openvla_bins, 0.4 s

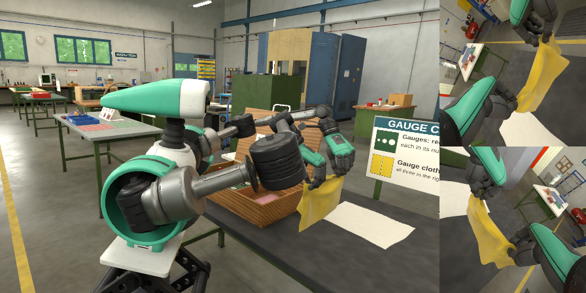R 287 119 876, -2 97 25, 94 11 -33, 0, tips 17 46 122, 22 58 126, 4 54 125, -12 49 122, -27 52 109. L 420 93 988, 13 92 37, -23 -33 92, 0, tips 16 -46 122, 18 -58 126, 3 -53 125, -13 -48 121, -27 -50 110. Base. Camera 573, 3 -97 -25

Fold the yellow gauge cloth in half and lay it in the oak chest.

131 126 130 128 128 128 0 128 128 128 128 128 128 128 128 128 128 128 128 128 128 128 130 125 130 128 128 128 0 128 128 128 128 128 128 128 128 128 128 128 128 128 128 128 128 128 128
